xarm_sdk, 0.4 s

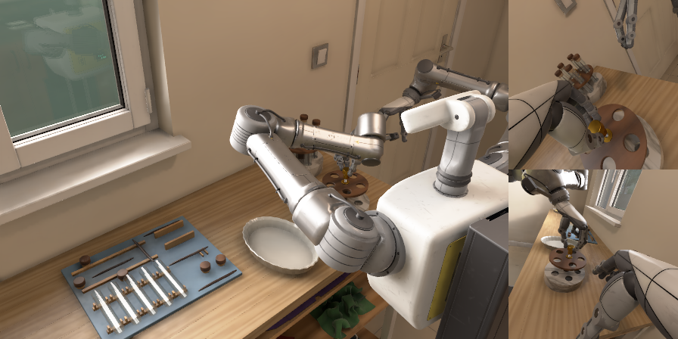R 559 -367 1025, -24 28 -93, 35 92 18, 104, tips 9 -10 133, 25 112 135, 6 113 135, -11 113 131. L 506 -139 1002, 3 2 -100, -98 18 -2, 19, tips 16 -32 134, 26 -67 135, 7 -68 135, -11 -47 60. Base. Camera -424 741 1799, 73 -42 -54, -51 -86 -1
right.set_servo_cartesian([559.3, -367.1, 1025.0, 168.8, -18.8, 162.9])
right.set_gripper_position(850)
right.move_thumb(8.8, -10.0, 133.1)
right.move_index(24.9, 112.3, 134.9)
right.move_middle(6.5, 112.7, 135.3)
right.move_ring(-11.3, 113.1, 131.3)
left.set_servo_cartesian([506.3, -139.2, 1001.7, -178.6, 1.2, -100.5])
left.set_gripper_position(156)
left.move_thumb(15.6, -32.5, 134.0)
left.move_index(25.5, -67.2, 135.1)
left.move_middle(6.7, -68.2, 134.9)
left.move_ring(-10.7, -47.1, 60.1)
base.move(0.0, 0.0, 0.0)

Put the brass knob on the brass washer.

right.set_servo_cartesian([559.4, -367.1, 1024.9, 168.8, -18.8, 162.9])
right.move_thumb(8.8, -9.9, 133.1)
right.move_index(24.9, 112.2, 134.9)
right.move_middle(6.5, 112.7, 135.4)
right.move_ring(-11.4, 113.0, 131.4)
left.set_servo_cartesian([506.3, -138.4, 994.7, -178.6, 1.2, -100.5])
left.set_gripper_position(32)
left.move_thumb(12.6, -52.6, 127.0)
left.move_index(24.3, -57.7, 131.3)
left.move_middle(6.3, -58.6, 131.2)
left.move_ring(-10.6, -46.4, 60.4)
base.move(-0.1, 0.0, 0.0)
